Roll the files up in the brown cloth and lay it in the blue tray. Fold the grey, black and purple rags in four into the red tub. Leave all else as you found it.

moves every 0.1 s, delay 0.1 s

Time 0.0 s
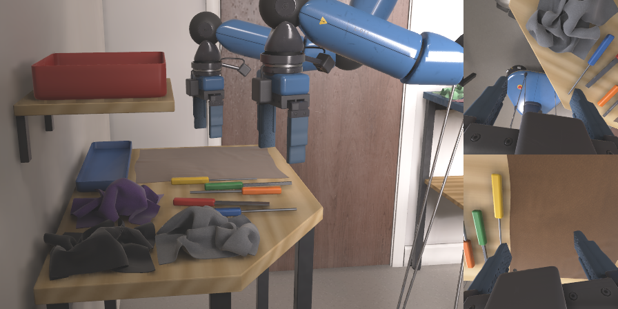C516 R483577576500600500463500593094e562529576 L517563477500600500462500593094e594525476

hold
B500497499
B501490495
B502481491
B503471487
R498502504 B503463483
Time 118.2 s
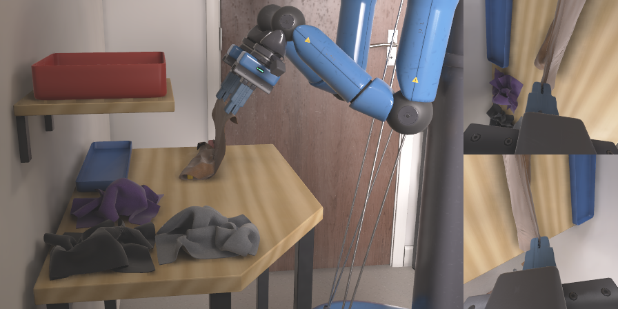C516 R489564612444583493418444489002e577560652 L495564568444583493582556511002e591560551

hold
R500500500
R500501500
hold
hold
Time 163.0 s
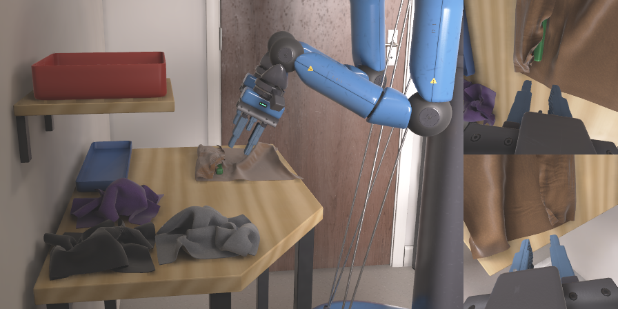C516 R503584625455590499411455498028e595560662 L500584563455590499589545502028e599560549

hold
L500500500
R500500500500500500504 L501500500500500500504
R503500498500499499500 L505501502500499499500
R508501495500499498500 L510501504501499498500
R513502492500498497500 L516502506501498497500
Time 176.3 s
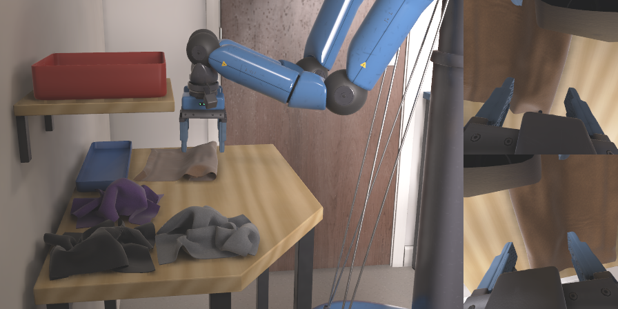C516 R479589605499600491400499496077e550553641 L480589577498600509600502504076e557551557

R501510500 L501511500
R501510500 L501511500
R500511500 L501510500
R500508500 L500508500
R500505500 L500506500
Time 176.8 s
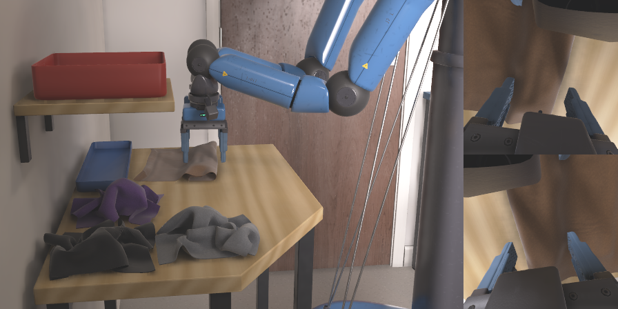C516 R479595605501600491400500495077e550553642 L481595577499600509600501505076e558551557

R500503500
hold
hold
L500500500
R500500500
R500503500 L500503500
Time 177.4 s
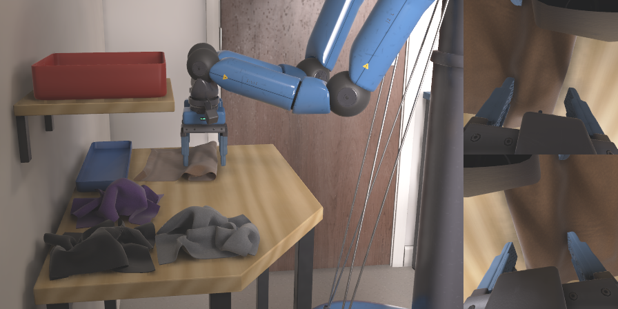C516 R479597605500600491400500495077e551553642 L481596577499600509600501505076e559551557

R500506500 L500506500
R500506500 L500506500
R500504500 L501504500
L501502500
R501500500
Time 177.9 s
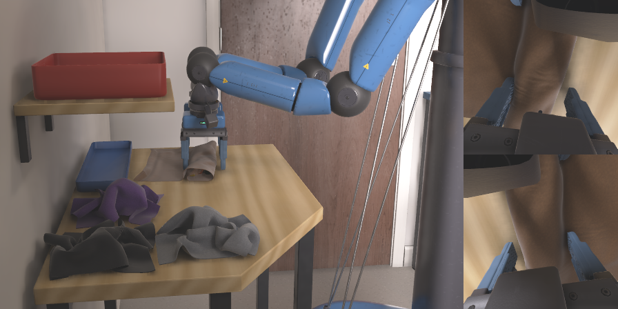C516 R479599605500600491400500495077e551554642 L481599577499600509600501505076e559552557

hold
R501500500500500500497 L501500500500500499497
hold
L500499500
R500499500500500500497
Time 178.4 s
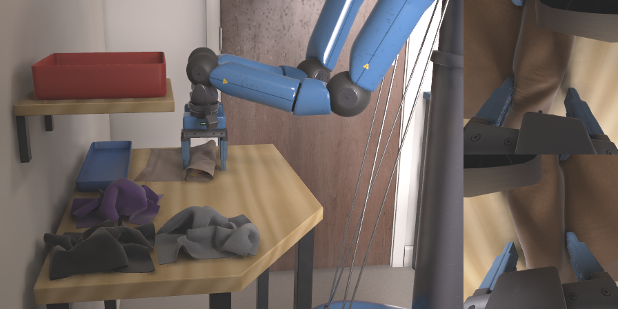C516 R479599605500600491400500495074e551554642 L481599577500600509600500505076e559552557

L500500500500500500497
R500500500500500500497
L501500500500500500497
R500500500500500500497
L500499500500500500497
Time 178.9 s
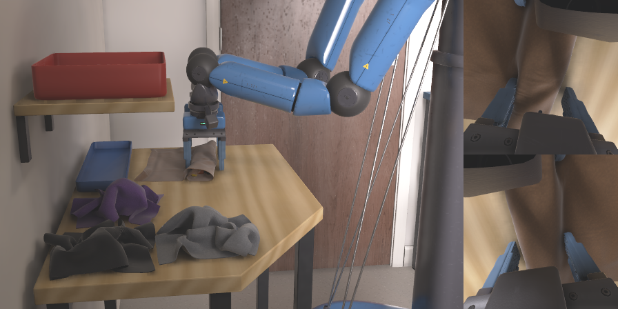C516 R479599605500600491400500495065e551554642 L481599577500600509600500505067e559552557

R501499500500500500497
L500500500500500500497
R500500500500500500497
L501500500500500500497
R500500500500500500497
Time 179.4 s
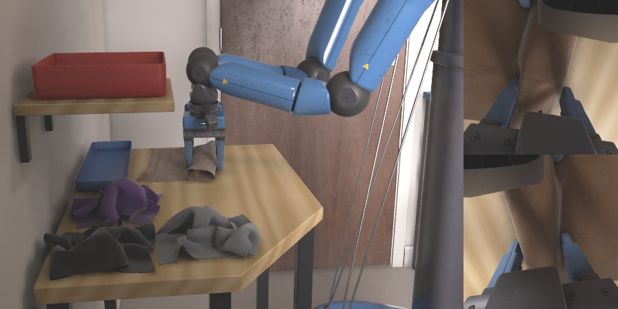C516 R479599605500600491400500495059e551554642 L481599577500600509600500505058e559552557

L500499500500500500497
R500499500500500500497
L500500500500500500497
R500500500500500500497
L500500500500500500497
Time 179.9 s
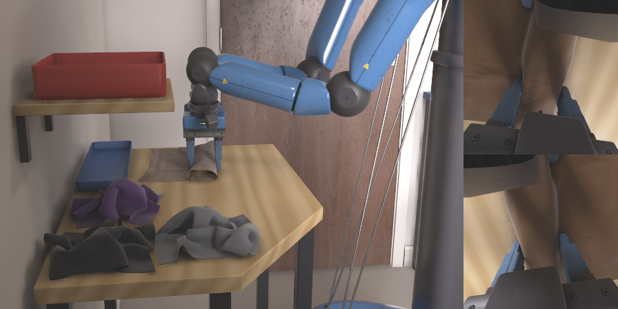C516 R479599605501600491400500495050e551554642 L481599577500600509600500505053e559552557

R501500500500500500497
hold
R500499500500500500497
hold
R500500500500500500497
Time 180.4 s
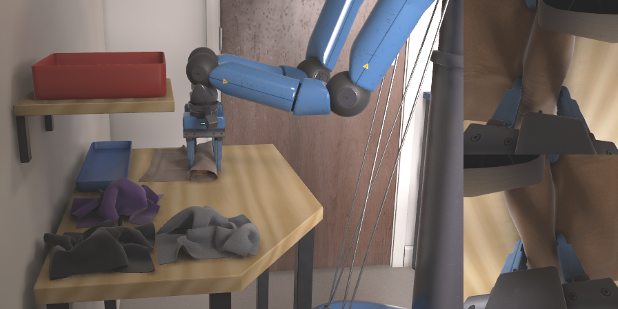C516 R479599605501600491400500495045e551554642 L481599577500600509600500505052e559552557

hold
hold
hold
hold
R500497500500500501500 L501497500500500501500
R501494501500500502500 L502494500500500502500
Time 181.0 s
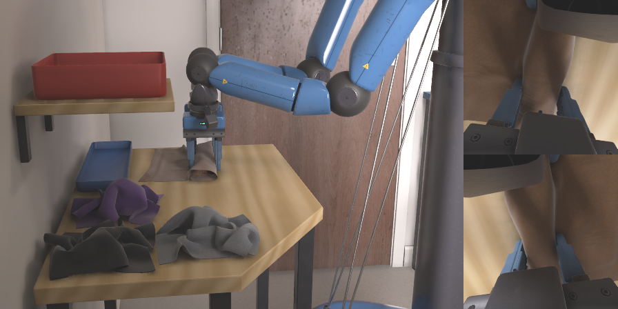C516 R479599605501600491400500495044e551554642 L481599577500600509600500505052e559552557

R502490501500500503500 L502491500500499503500
R502488501500500503500 L502488500500499503500
R502488500500500503500 L503487500499500503500
R502488500500500503497 L503488501499500503497
R502488500500500503500 L502488501500500503500
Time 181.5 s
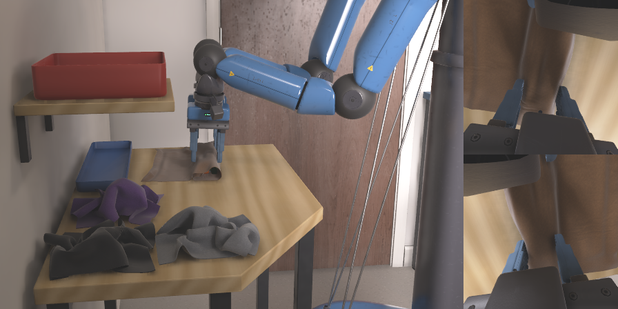C516 R480594605495599491400495495042e553554643 L482593577494599508600506506050e562553556

R501489500499500504500 L501488500500500503500
R501491500500499503497 L501491500500500503500
R501493500500499502500 L501494501500500502497
R501496500500500501497 L501496500
L500499500500500500497
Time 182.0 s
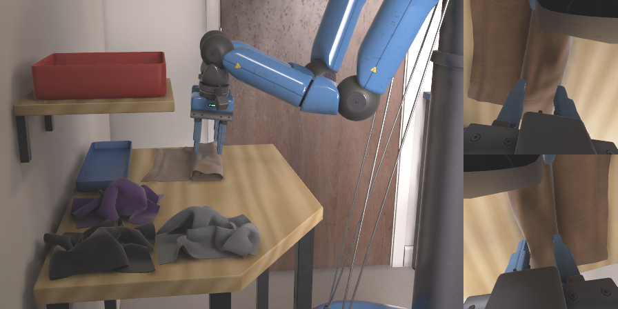C516 R481588605490599491401489494034e556555643 L483588577489599508599511506044e564554556

R500500500500500500497 L500500500
L500499500500500500497
R500500500500500500497
L500500500500500500497
R500499500500500500497
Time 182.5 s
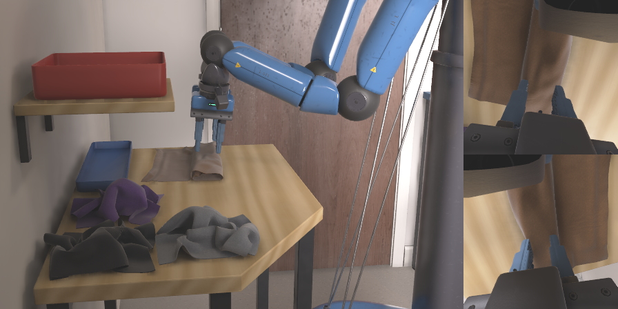C516 R481589606490599491401489494028e556555643 L483588577489599508599511506035e564554556

L500500500500500500497
R500500500500500500497
L500499500500500500497
R501500500500500500497
R501499500 L501500500500500500497
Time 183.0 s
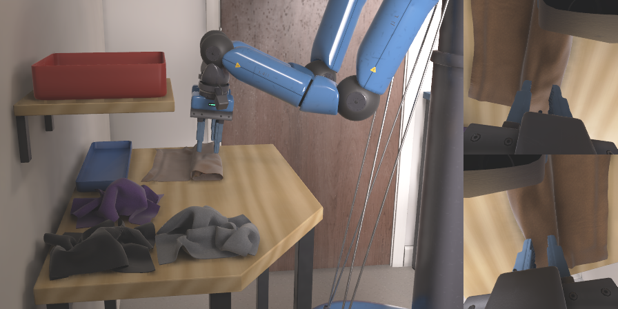C516 R481589606490599491401489494019e556555643 L482588577489599508599510506029e564554556

R500499500500500500497
L500500500500500500497
R500500500500500500497
L500500500500500500497
R500500500500500500497
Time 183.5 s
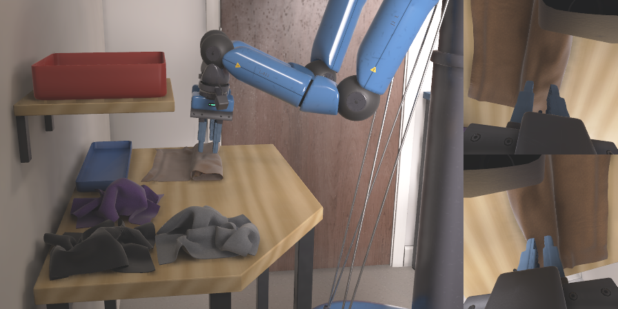C516 R481588605490599491401489494013e556555643 L482588577489599508599510506020e564554556

L501499500500500500497
R500499500500500500497
L500500500500500500497
R501500500500500500497
L500500500500500500497
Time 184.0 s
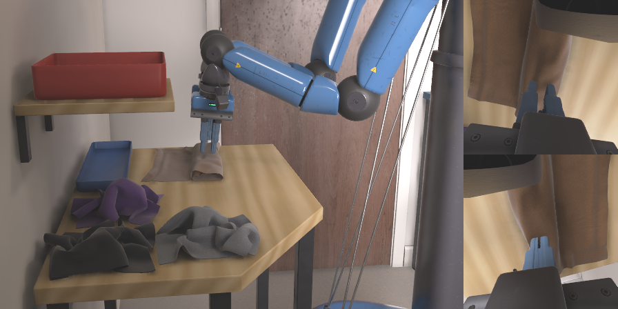C516 R481588605490599491401489494000e556555643 L483588577489599508599510506014e564554556

R500500500
L500499500500500500497
hold
L500500500500500500497
R500499500500500500540 L500500500500500500540
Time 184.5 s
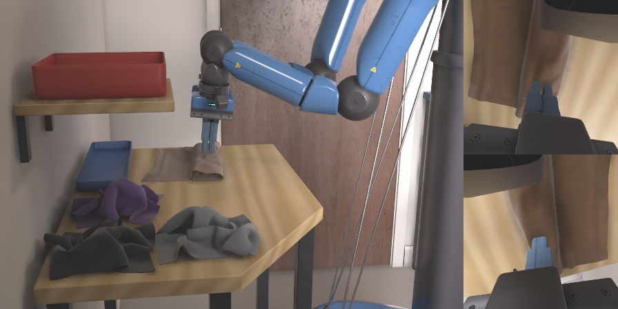C516 R481589605490599491401489494000e556555643 L483588577489599508599510506000e564554556

R500499500500500500540 L500500500500500500540
R500500500500500500540 L500499500500500500540
R501500500500500500540 L501499500500500500540
R501500500500500500540 L501500500500500500540
R500500500500500500540 L500500500500500500540
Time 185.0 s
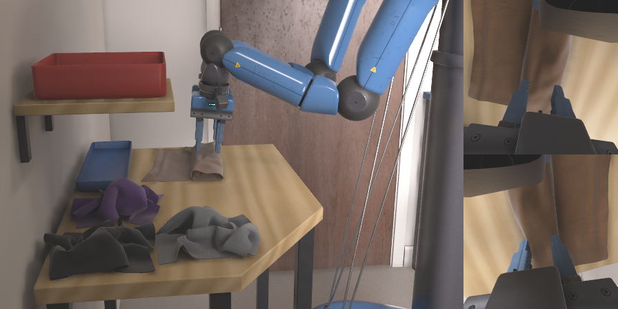C516 R481588605490599491401489494039e556555643 L483588577489599508599510506040e564554556

R500500500500500500540 L500500500500500500540
L500500500500500500532
hold
hold
R500500500500500499500 L500500500500500499500
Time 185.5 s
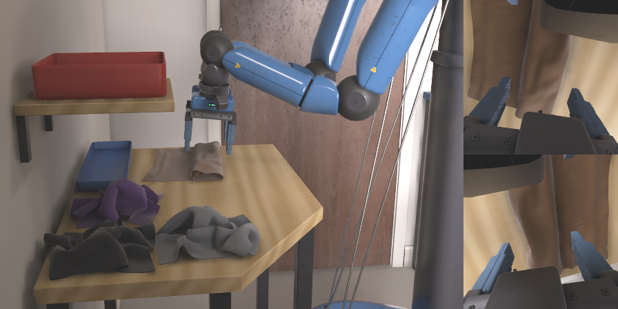C516 R481589605490599491401490494086e556555643 L483588577489599508599510506086e564554556

R499501500500500496500 L500501500500500497500
R498504501500501494500 L500504500500500494500
R498507501500501493500 L499507500500501493500
R498508500500500494500 L499509500500501494500
R499509500 L500510500
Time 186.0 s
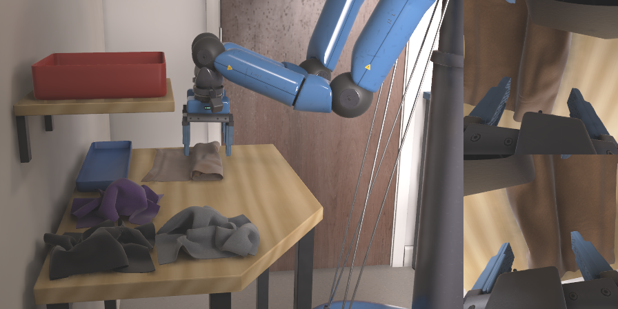C516 R480591606499600491400499495086e552554642 L482591577498600508600501505086e560552557

R500509500 L500509500
R501509500 L501509500
R501508500 L501508500
R501507500 L500506500
R500504500 L499504500
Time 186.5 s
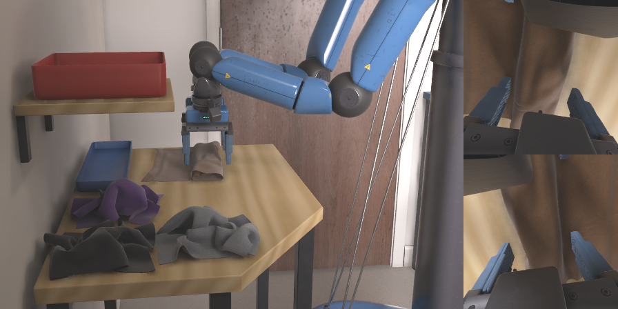C516 R480596606501600491400500495086e552554642 L482596577500600508600500505086e560552557

hold
hold
L501499500
hold
R500502500 L500502500
R500506500 L500505500
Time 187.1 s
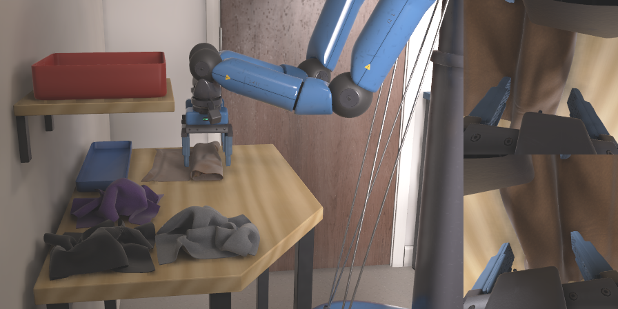C516 R480597606500600491400500495086e552554642 L482597577499600508600500505086e560552557

R500507500 L500507500
R500506500 L500505500
L500503500
hold
R501500500
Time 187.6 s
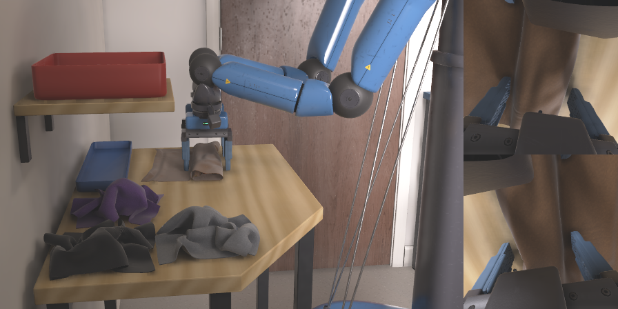C516 R480600606500600491400500495086e552554642 L482599577499600508600500505086e560552557

R501500500500500500491 L500499500500500500491
hold
R499499500
L500500500500500500496
R500500500500500500496
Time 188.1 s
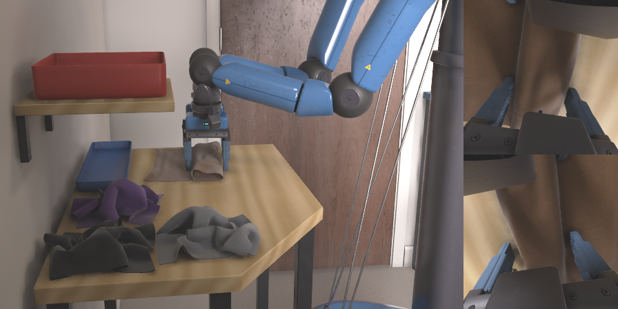C516 R480599606500600491400500495077e552554642 L482599577500600508600500505077e560552557

hold
R501500500500500500491 L500500500500500500491
hold
R500499500500500500497 L499499500500500500496
hold
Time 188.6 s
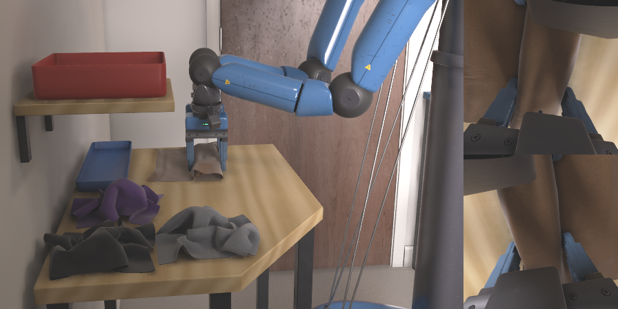C516 R480600606500600491400500495064e552554642 L482600577500600508600500505065e560552557

L500500500
R500500500
R500500500500500500491 L500500500500500500491
hold
R500500500500500500496 L500499500500500500496
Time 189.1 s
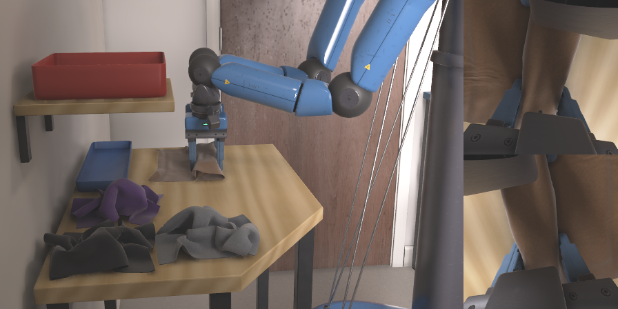C516 R480599606500600491400500495052e552554642 L482600577500600508600500505052e560552557

hold
R500500500500500500491 L500499500501500500491
hold
R496499500500501501492 L496499499500500501491
R504503501501500498500
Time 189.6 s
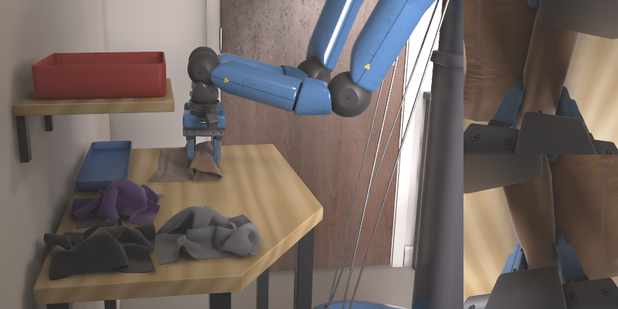C516 R477599605498599490400497495043e552554642 L478599577497600509600503506049e559552556

R514502502501500497491
R515499503 L515500500500500499491
L508501499
hold
L496504499
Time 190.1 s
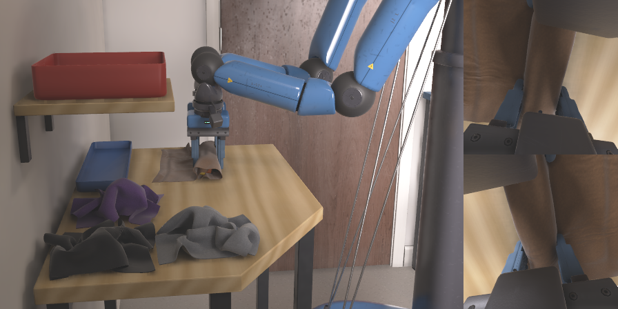C516 R481599606500600491400500495042e552554642 L483598577499600509600501506048e560552556

hold
R503504501
R507504501501499499491
hold
R505504501500500499500
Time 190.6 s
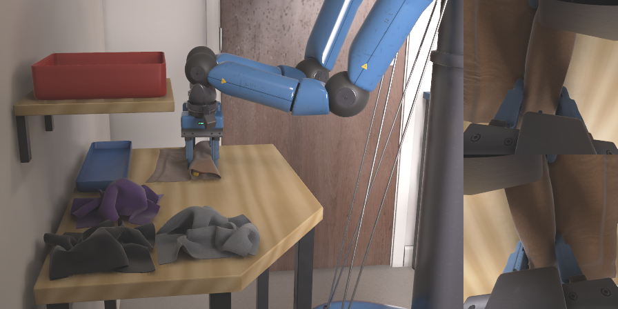C516 R479599605500600491400499495040e551554642 L480599577499600509600501505048e558552556

hold
R499503501
hold
hold
hold
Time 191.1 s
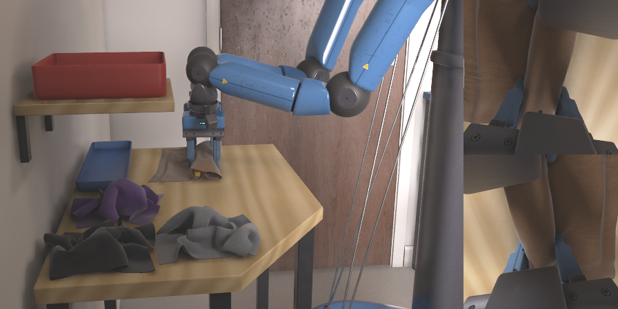C516 R479599605500600491400500495040e551554642 L480599577499600509600500505048e559552557

hold
hold
hold
hold
hold
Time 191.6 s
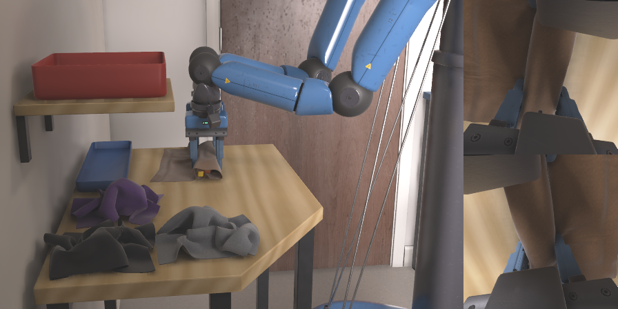C516 R480599606501600491400500495039e552554642 L482599577500600509600500505048e559552557

hold
hold
hold
hold
hold
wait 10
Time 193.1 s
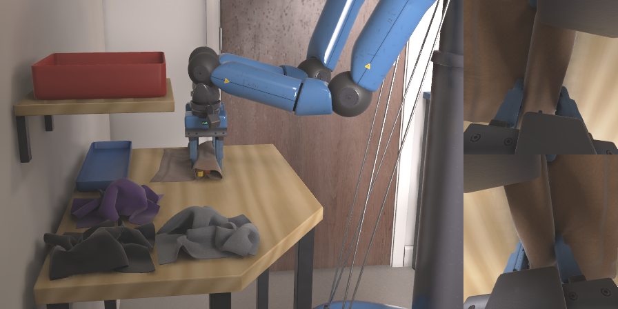C516 R480599606501600491400501494039e551554642 L482599577500600509600500505048e559552557

hold
hold
hold
hold
hold
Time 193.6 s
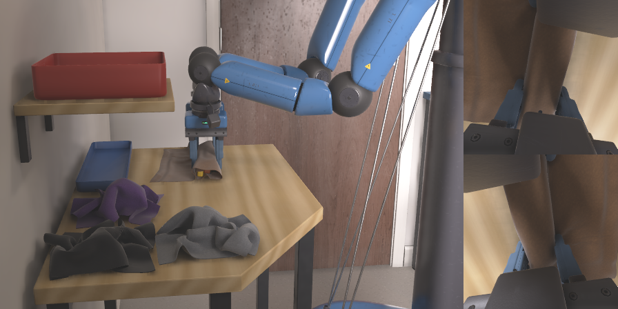C516 R480599606501600491400501495040e552554642 L482599577500600509600500505048e559552557

hold
hold
hold
hold
hold
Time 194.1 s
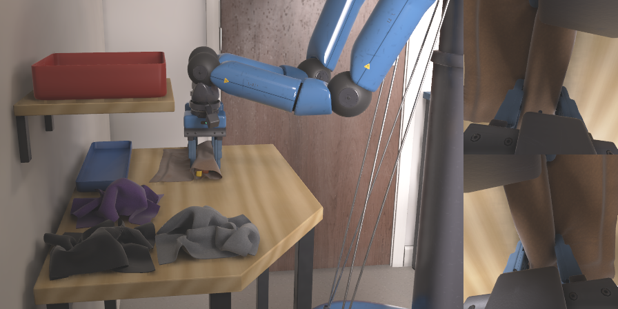C516 R479599606501600491400500495040e551554642 L481599577500600509600500505048e559552557

hold
hold
hold
hold
hold
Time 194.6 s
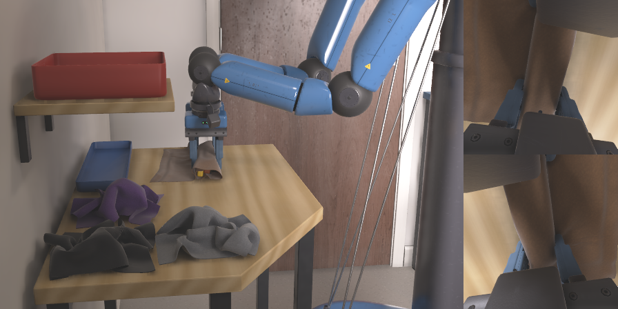C516 R480599606501600491400500494039e552554642 L482599577500600509600500505048e559552557

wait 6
R498502500500500501527 L498502500500500500524
R497501500
R498501499500501500500 L498502500
R498500499 L498501500
R499496500 L499494500
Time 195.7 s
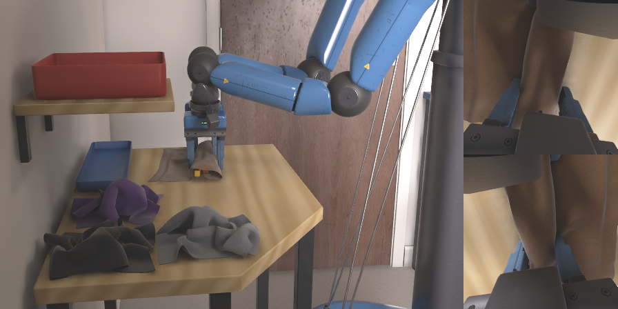C516 R480599606501600491400500494041e551554642 L481599577500600509600500505064e559552557

R500488501 L501487500
R501481501500500501500 L501481499500500501500
R501478502500500502503 L501479498500500502500
R500483504500500502500 L501486497502497501500
R499490506501500502508 L501494495504494500500
